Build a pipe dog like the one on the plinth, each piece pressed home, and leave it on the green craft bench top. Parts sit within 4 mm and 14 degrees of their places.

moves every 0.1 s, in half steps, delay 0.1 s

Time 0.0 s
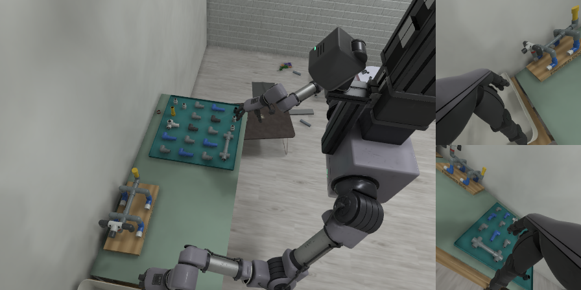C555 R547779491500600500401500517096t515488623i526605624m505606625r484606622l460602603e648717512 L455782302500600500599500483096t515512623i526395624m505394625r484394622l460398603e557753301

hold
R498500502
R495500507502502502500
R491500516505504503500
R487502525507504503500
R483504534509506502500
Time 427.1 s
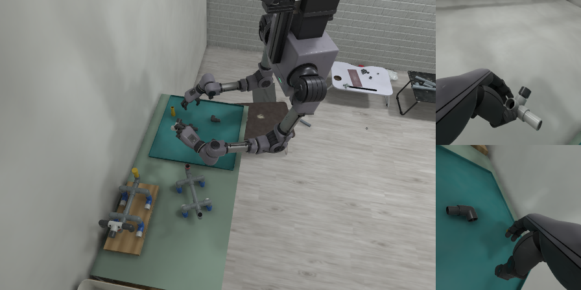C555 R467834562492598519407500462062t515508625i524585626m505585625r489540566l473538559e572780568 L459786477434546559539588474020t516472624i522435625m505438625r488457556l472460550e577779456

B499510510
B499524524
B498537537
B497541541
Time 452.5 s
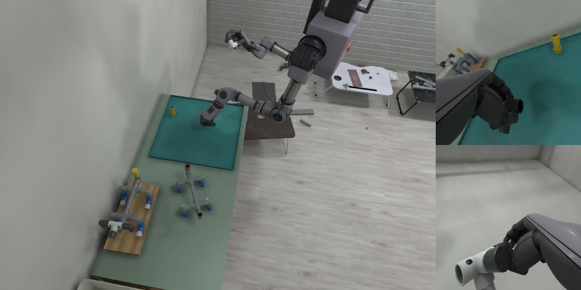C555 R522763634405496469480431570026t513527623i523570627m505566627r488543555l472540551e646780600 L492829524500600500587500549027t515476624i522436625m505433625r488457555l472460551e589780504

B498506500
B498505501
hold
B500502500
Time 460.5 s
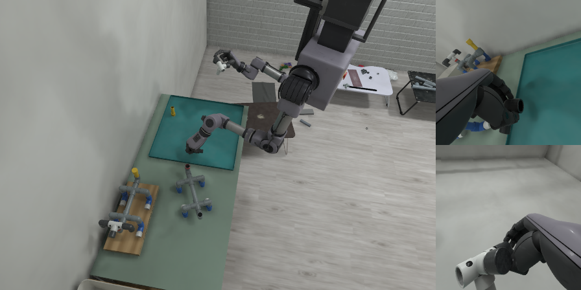C555 R505763586405496469480431570026t512527623i522570626m505566627r488543555l472540551e629780552 L476829476501600501588499548027t517477625i522436625m505434624r488457555l472460551e573780456

R494500495494492499500 L522520536512524482500
R493500493491486501500 L530522550517534479500
R493502490488482501500 L537522560523540477500
R492506489484480499500 L542520571526546477500
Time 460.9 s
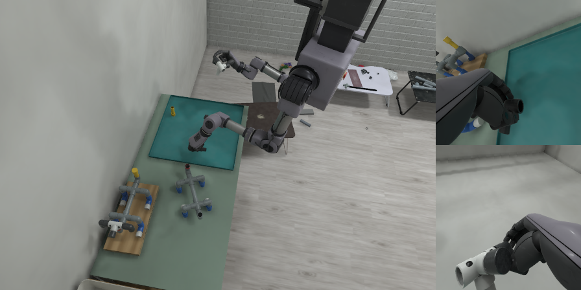C555 R504763585408494462475435572026t512527623i522570626m505566627r488543555l472540551e627779553 L482833486517598509594482527027t516477624i522436625m505434624r488457555l472460551e573780457

R490506485483476500500 L545514576528550481500
R488506486482476498500 L545504576530552484500
R489506488482476495500 L544498577532552487500
R490508485481474494500 L544490577536552492500
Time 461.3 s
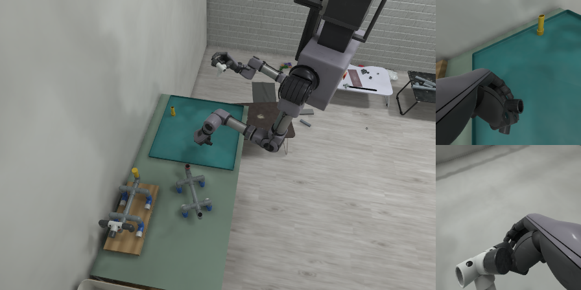C555 R503764582414489450464443574026t512527623i522570626m505566627r488543555l472540551e625779554 L491836500533593518594468492027t516477624i522436625m505434624r488457555l472460551e574780458

R489510488481476494500 L545482576537550497500
R489510488480476492500 L546474577540548501500
R489510488480476489500 L544468574541546503500
R490512490479476488500 L543462572542546508500
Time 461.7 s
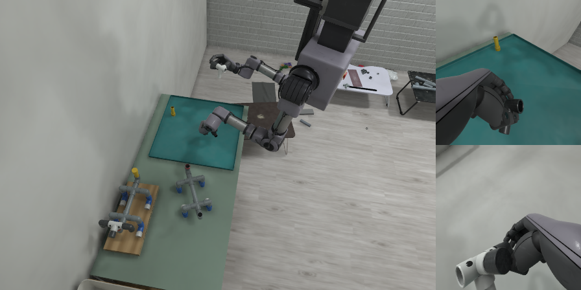C555 R501766578424485437448456573026t512527623i522570626m505566627r488543555l472540551e621778555 L501832517544586527583473450027t516477624i522436625m505434624r488457555l472460551e574780459

R490512490479476488500 L538456569542544512500
R492512491481478487500 L538450566546540514500
R490512490480478485500 L539444563547538516500
R492514491479478483500 L538438559547534519500
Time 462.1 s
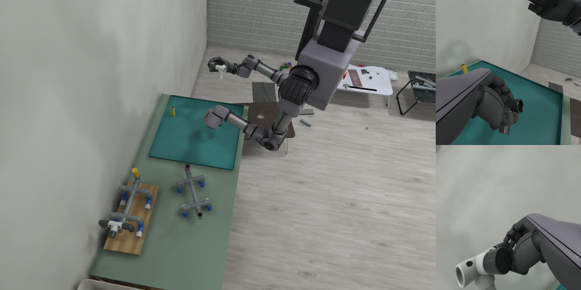C555 R499768575435481427432472568026t512527623i522570626m505566627r488543555l472540551e618778556 L510823533547580538562500422027t516477624i522436625m505434624r488457555l472460551e574780460

R490516492477480482500 L537432557549532522500
R491516494479480480500 L537428553552528522500
R490516492481480479500 L535424546553524524500
R491516494480482478500 L531420542553520524500
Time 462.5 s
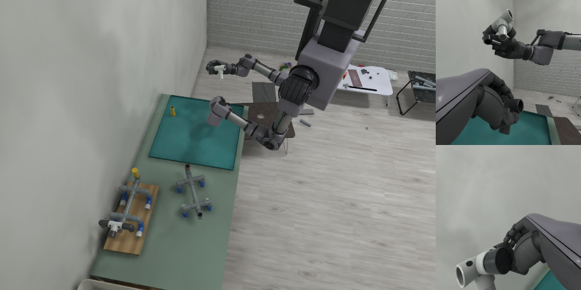C555 R497772573445476420418495557026t512527623i522570626m505566627r488543555l472540551e614776558 L519806547545569556536543417027t516477624i522436625m505434624r488457555l472460551e575780461

R492516496480484478500 L531416537554518526500
R492518496484486477500 L529412531554514526500
R495518493491486480500 L527412525554510526500t500479495m500513495
R502516492499484484500 L525408519556506524500
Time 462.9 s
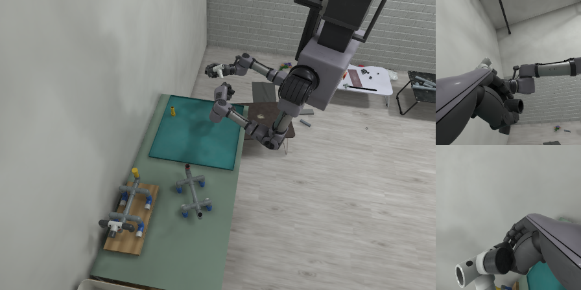C555 R496775572450473417413514548026t512527623i522570626m505566627r488543555l472540551e612776558 L525790554541555573518573434027t516477624i522436625m505434624r488457555l472460551e575780461

R504516492509484489500 L522406514556504524500
R509518492519484492500 L517410507555500523500
R515520490525482495500 L512416504550498519500
R518520490529482497500 L504436499542496515500
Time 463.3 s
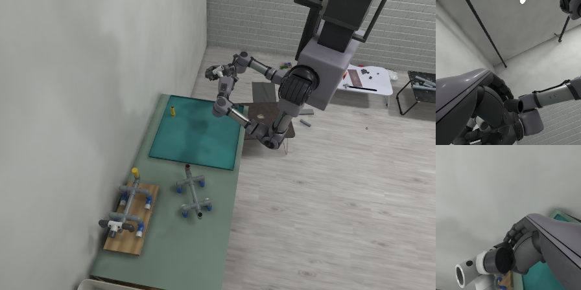C555 R497779570458482411410521538026t512527623i522570626m505566627r488543555l472540551e610775560 L529769558535529589500595469027t515477625i522436625m505434624r488457555l472460551e575780462

R517518493530482498500 L497456499534496510500
R517516496526484499500 L492478498522496507500
R515514497519486499500 L490494500512498504500
R510510498513490498500 L491502501
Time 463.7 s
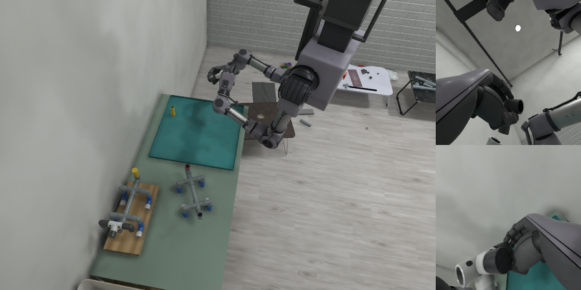C555 R501784568470502405406515530026t512527623i522570626m505566627r488543555l472540551e608774562 L529758558530509595491599493027t515477625i522436625m505434624r488457555l472460551e573780463

R506504498509494499500 L492506503
hold
R500500500
hold
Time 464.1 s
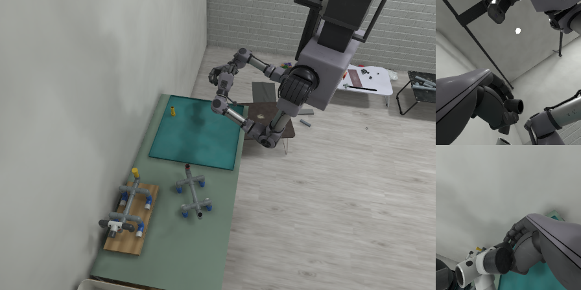C555 R503785568475509404404514526026t512527623i522570626m505566627r488543555l472540551e608774563 L528758558530507595491599495027t515477625i522436625m505434624r488457555l472460551e571779463

hold
R500500500 L502506503501496504500
L506512505502490510500
L507518507504486517500
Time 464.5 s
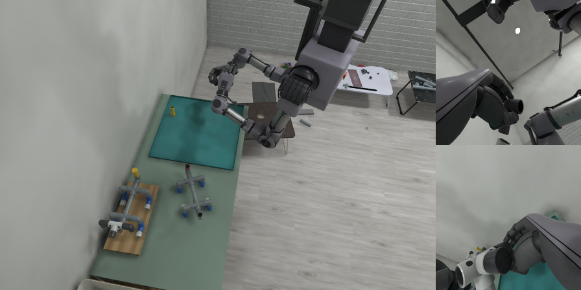C555 R503786568475509404404514526026t512527623i522570626m505566627r488543555l472540551e608773563 L528759559529508595490599495027t515477625i522436625m505434624r488457555l472460551e571780463

L504522509506484520500
L496522508503488515500
L487518506501494509500
L485514503
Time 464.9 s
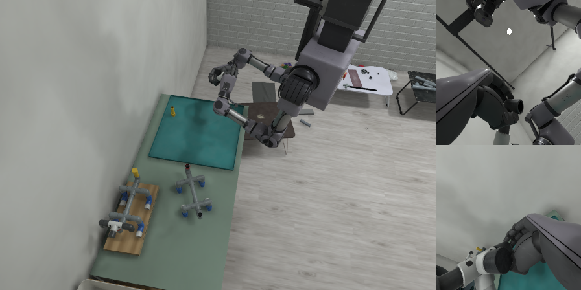C555 R503786568475509404405514526026t512527623i522570626m505566627r488543555l472540551e608774563 L528763561518507598478598497027t515477625i522436625m505434624r488457555l472460551e574780464

L488510501
hold
L498500501
hold
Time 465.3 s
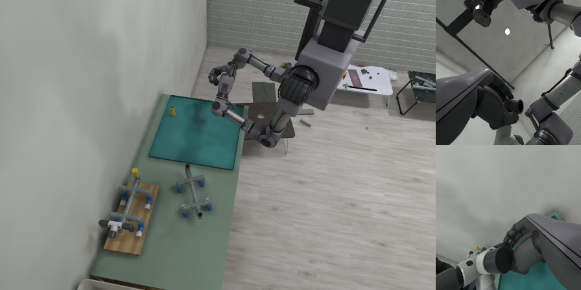C555 R503786567475509404405514526026t512527623i523570626m505566627r488543555l472540551e608774563 L526765561518507598477597497027t515477625i522436625m505434625r488457555l472460551e571779464

Rt505519494 L498500501
hold
Rt506526491i499486497m500488496r500499501 Lt502474492i500509497m500516493r500500501
R503496501t508540480i498477493m500480491 L498502501t505458482i499518494m500523489
R504494499t510549470i498471490m500474487 L496504501t507449473i498524491m500528485
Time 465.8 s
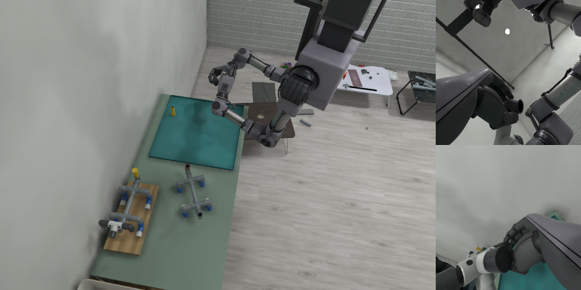C555 R503786567475509404404514526026t512528623i523570626m505566627r488543556l472540551e608773563 L526765561518507598477597497026t515476625i522436625m505434625r488457556l472460551e571779464

R509492499 L491508501t507449473i498524490m500528484
R512490499i498469489 L487512502i498525489m500530483
R513486498t510545472m500471486 L484516501t506453475i498527488
R516484499t509540477i497463486m500466482r500501499 L483518500t506453472m500530486
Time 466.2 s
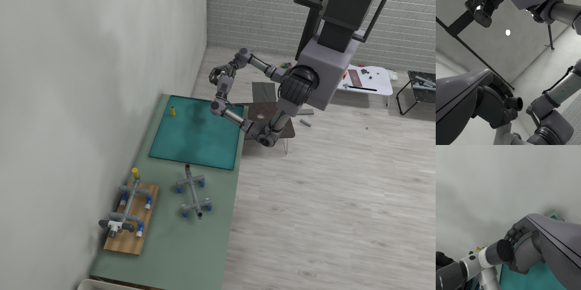C555 R505785567474509404405514527024t512535621i523575627m505571628r488542556l472540551e610774562 L524766561519506598476597499024t517470623i522431626m505429626r488457556l472460551e569779465

R515484497 L483520500
R512484499 L483520500t505458474i497533487
R510484500 L486520500
hold
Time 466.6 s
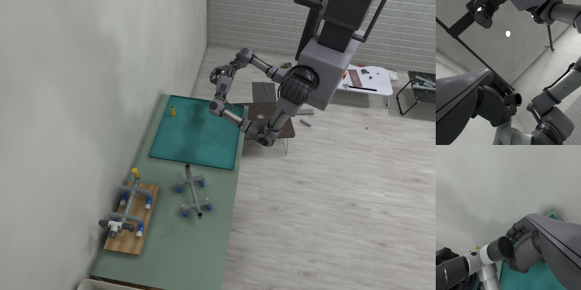C555 R506784567474509404405515528024t512536621i523576627m505572628r488543555l472540551e610775561 L524766562519505598476597500024t518463622i523425627m505424628r488457556l472460551e568779465

hold
hold
R504488502 L489516498
R501490502 L493512497
R495496503 L501506497
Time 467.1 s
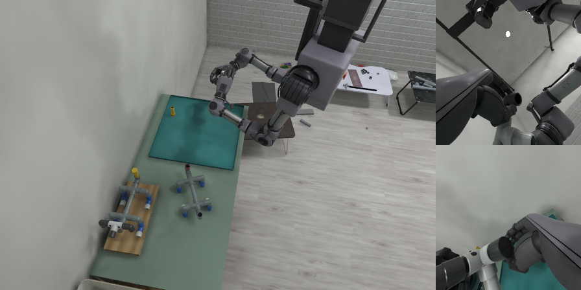C555 R506784567474509404405515527024t512535621i523576627m505572628r488543555l472540551e610775562 L524766562519505598476597500024t518463622i523425627m505424628r488457556l472460551e568779465

R491502504 L505500497
R491504504 L508496497
R492506503i497466487m500469484 L508496497i497532488m500533484
Rt509544475i497468488m500472485 Li498528489m500531485
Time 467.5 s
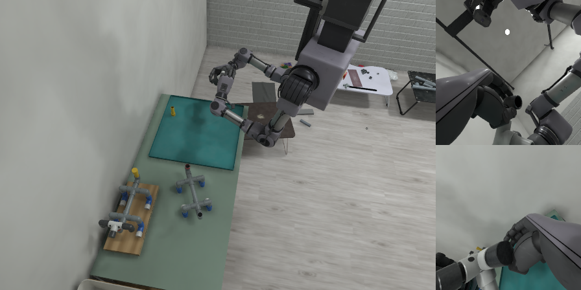C555 R504785567475508404405514526024t512530622i523571627m505567627r488543555l472540551e608774563 L525766561518507598476597497024t516469623i522431626m505428627r488457556l472460551e570779465

hold
hold
R500502500t508540480i498474491m500477488 Lt504474490i499514496m500516494
Rt507536484i498477492m500479490 L500498500t500499500i500500501m500501500
R502500499t506532486i498478493m500481491 L498500501t500501500i500499500m500499500
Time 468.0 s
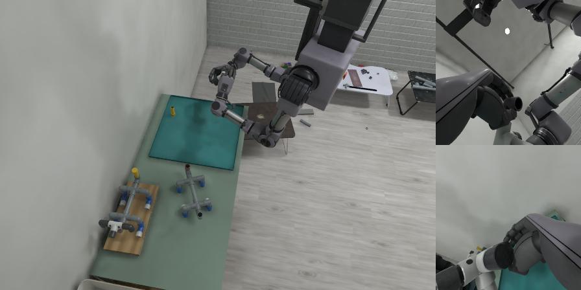C555 R504785568475509404404514526024t512529623i523570627m505566627r488543555l472540551e608774563 L525766561518508598477597497026t515472623i522432626m505429627r488457556l472460551e571779464

Rt506530488i498480494m500482492
R502498499t506528489i498481494m500483492 L497500495t500500499i500500499m500500499
Rt505527490m500484493 L495500486t499501500i500500499m500500499
R502498499501500502500t505526490i499482495m500485493 L493500473t499505500i500497499m500497499
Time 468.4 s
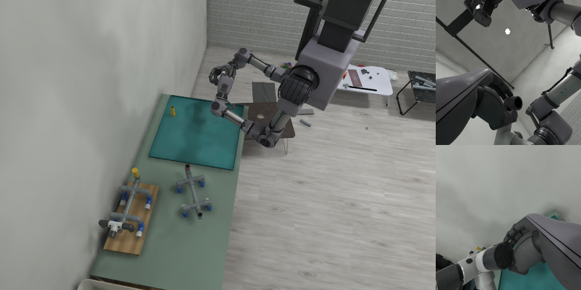C555 R504785567475509404405514526025t513528623i523570626m505566627r488543555l472540551e608774563 L525766560518507598477597497030t515473623i523429626m505426627r488457556l472460551e570779463

R504498499501500504500t504526491 L492500464t499510501i501493500m500495499r500502504l500501504
R513492498502498510500i499483495m500486494 L494498463t500513501i501490499m500492498r500503506
R528484498504496519500t504526491 L494498467t500512501i501490500m500492499r500503507l500501504
R550472495505494535500i499484496m500487495 L496498481t500510501i501491500m500491500r500501506l500501504
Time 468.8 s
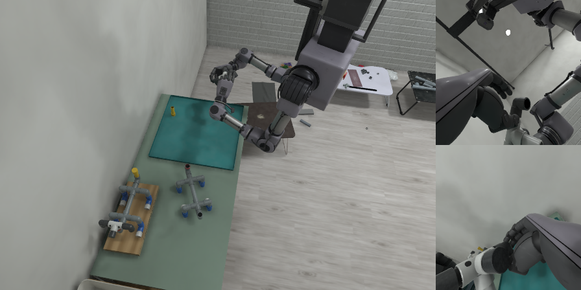C555 R507783567475508403403505525025t512527623i522569626m505565626r488543555l472540551e611775563 L523765552517508598477597497051t515485624i524420625m505419625r489460562l473461555e568780455

R568462492508492546500 L500498493t500510500i501491500m500491500l500501504
R571460490509492548500i499485496 Lt500509500i501492500m500492500
R564460490506494544500 Lm500496500r500500501
R548468491504496534500
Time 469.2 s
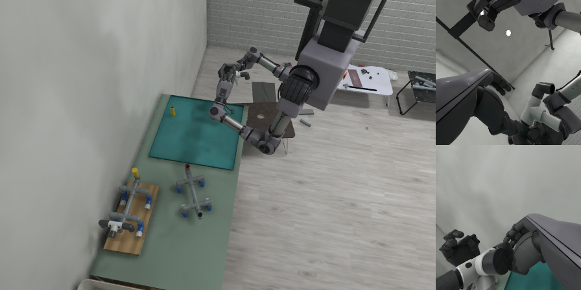C555 R521775565477506403406471520025t511527623i522569626m505565627r488543555l472540551e624778566 L523765551518507598477597497071t515496624i524410625m505409626r489460565l473462559e568779454

R531480496502498520500
R515490497500498510500
hold
hold
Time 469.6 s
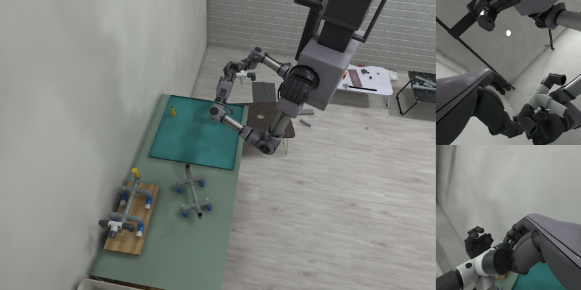C555 R526772564478505403409462519025t511527623i522569626m505565627r488543555l472540551e628778566 L523765551518507598477597497072t514497624i524409625m505409626r489460566l473462559e568779454

hold
R500498500500500500500
hold
R500500500 B500501501
B501502503
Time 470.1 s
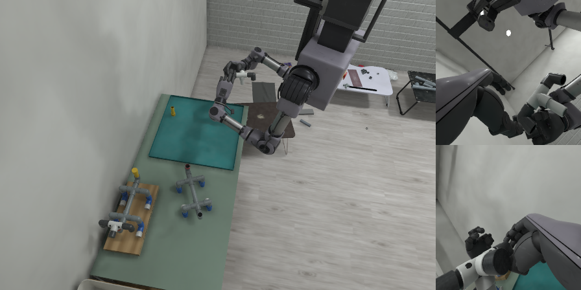C555 R526772564478505403409462519025t511527623i522569626m505565627r488543555l472540551e628778566 L523765551518507598477597497072t514497624i524409625m505409626r489460566l473462559e568779454

B501502504
Rt506527490m500488495 B501503506
B501504507
B502505508
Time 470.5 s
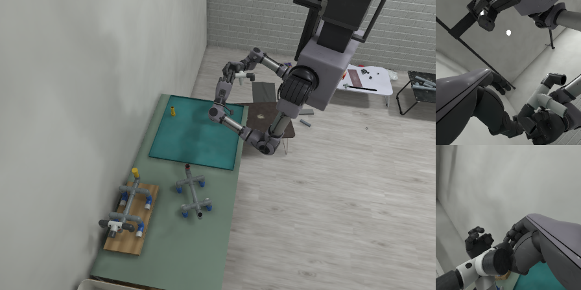C555 R524772562479505402409462517025t511527623i522569626m505565627r488543555l472540551e625778566 L522765549516507598477597497072t514497624i524409625m505409626r489460566l473462559e568779452

B503506509
B503507511
B502507512
B502508513
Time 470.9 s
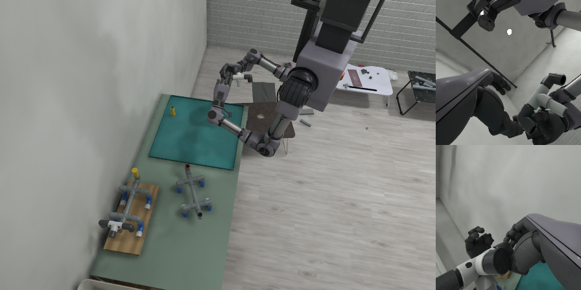C555 R519772557482505402409462514025t512527623i522569626m505565627r488543555l472540551e621778564 L518765544513507599477597496072t514497624i524409625m505409626r489460566l473462559e567779449

B503508514
B504509515
B503509515
Rt507527490m500489496 B503510516
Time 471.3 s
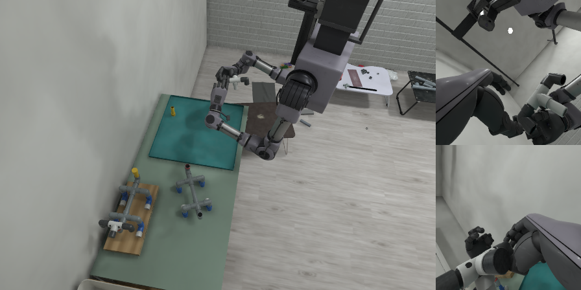C555 R514772551487505401408462511025t512527623i522569626m505565627r488543555l472540551e615778562 L513765538509507599477597495072t514497624i524409625m505409626r489460566l473462559e566779444

B503510516
B504510517
B504510517
B504510517
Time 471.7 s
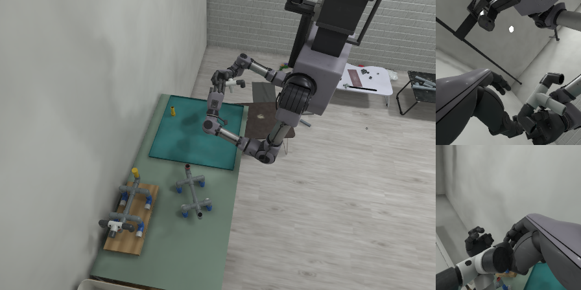C555 R509772544491505401408462507025t513527623i522570626m505566627r488543555l472540551e610778559 L508765531505507600477597494072t514497624i524409625m505409626r489460566l473462559e565779440

B504510516
B504510517
B503510517
B503510516
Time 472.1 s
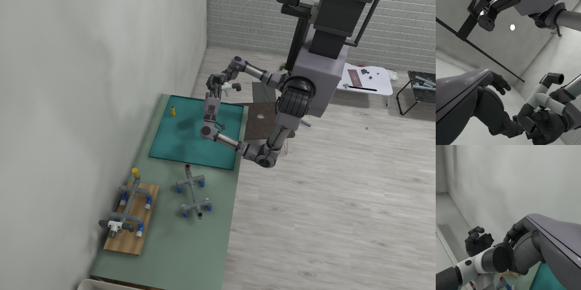C555 R502772534497505400408462501025t513527623i522570626m505566627r488543555l472540551e601778555 L502765521499507600478597493072t514497624i524409625m505409626r489460566l473462559e564779433

B503509515
B503509515
B503508514
B503508513
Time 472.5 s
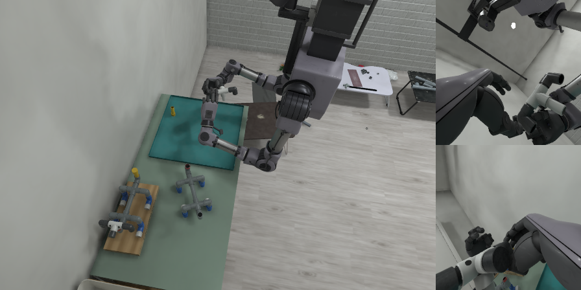C555 R497772526501505400408462497025t513527623i522570626m505566627r488543555l472540551e596778552 L498765513494507600478597492072t514497624i524409625m505409626r489460566l473462559e564779428

B503507512
B503507511
B502506510
B502506509
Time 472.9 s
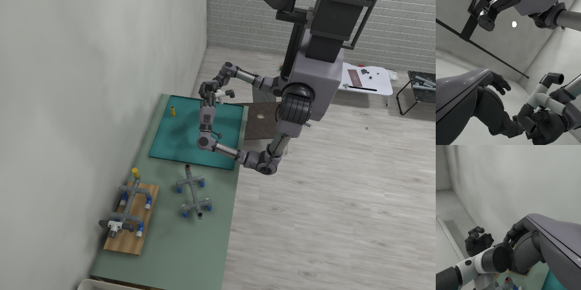C555 R494772520505505400408462494025t513527623i522570626m505566627r488543555l472540551e591778549 L495765507491507599478597491072t514497624i524409625m505409626r489460566l473462559e564779425

B502505508
B501504506
B501502505
Rt505527490i499485497m500490497 B501502503
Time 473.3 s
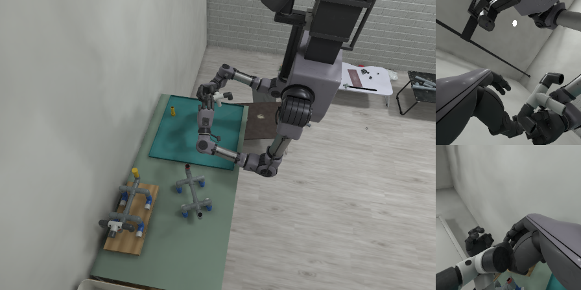C555 R492772516507505400408462492025t513527623i522570626m505566627r488543555l472540551e589778547 L493765503489507599478597490072t514497624i524409625m505409626r489460566l473462559e564779423

B500501502
hold
B500501501
B501502502
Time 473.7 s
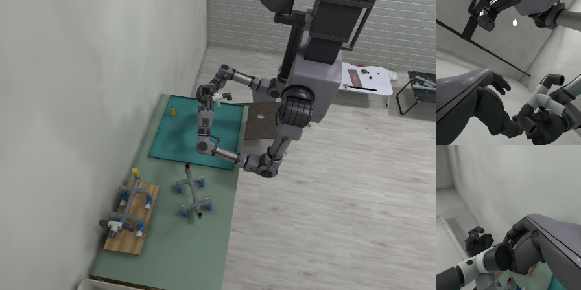C555 R491772515507505400408462491025t512528623i523571627m505566627r488543555l472540551e588778547 L493765502488507599479597490072t514497624i524409625m505409626r489460566l473462559e564779422

B501502504
B501503506
B502504507
B502505508
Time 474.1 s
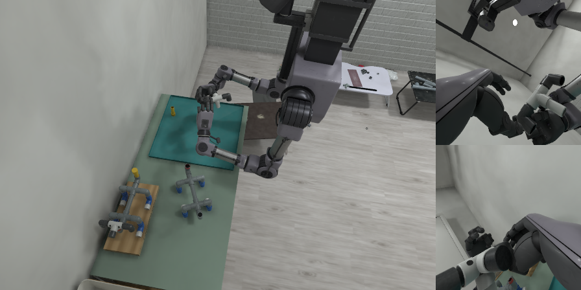C555 R490772512509505401408462490025t512528623i523571627m505566627r488543555l472540551e586778545 L492765499487507599479597490072t514497624i524409625m505409626r489460566l473462559e564779420

B502506509
B502507511
B503507512
B503507513
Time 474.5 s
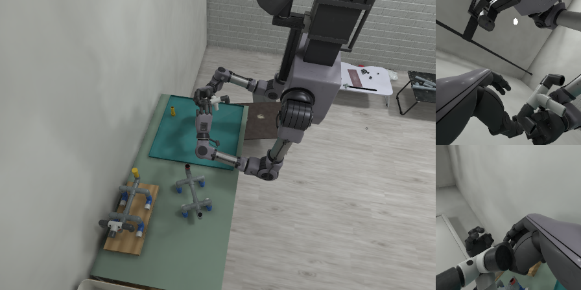C555 R488772508511505401408462488025t512528623i523571627m505566627r488543555l472540551e584778543 L490765495484507598479597490072t514497624i524409625m505409626r489460566l473462559e564779418

B503508514
B503509515
B503510516
B504510516
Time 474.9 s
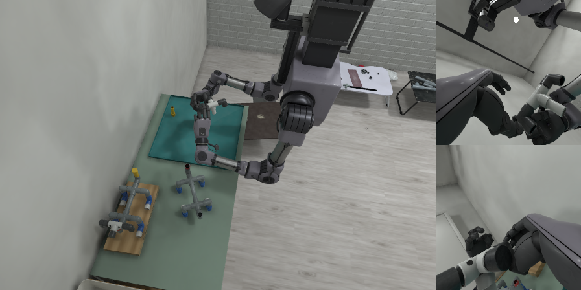C555 R485772500515505401409462484025t512528623i523571627m505566627r488543555l472540551e579778540 L487765487480507598479597489072t514497624i524409625m505409626r489460566l473462559e565779413

B504510516
B504510516
B503510517
B503510517
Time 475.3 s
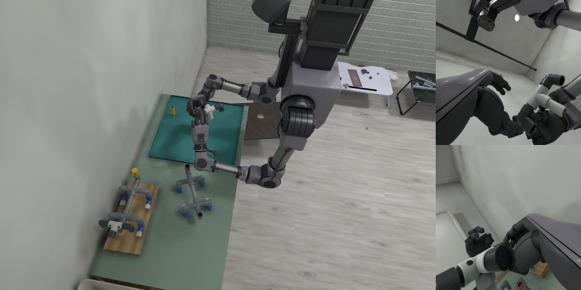C555 R481772490520505402410462479025t512528623i523571627m505566627r488543555l472540551e573778535 L484765478475507597480597488072t514497624i524409625m505409626r489460566l473462559e565779408

B504510517
B504510517
B504510516
R500500500 B503510516
